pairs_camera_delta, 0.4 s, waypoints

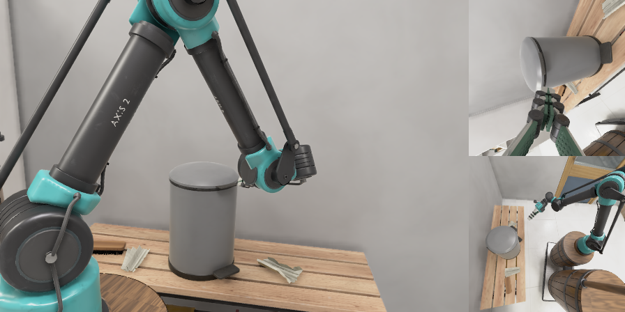R 28 76 1108, -48 23 85, -8 95 -31, 0. Camera 782, 5 -96 -26

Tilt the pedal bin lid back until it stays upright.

position x=-12 y=+75 z=+114 rotation rx=+3.3 ry=-8.3 rz=-19.4
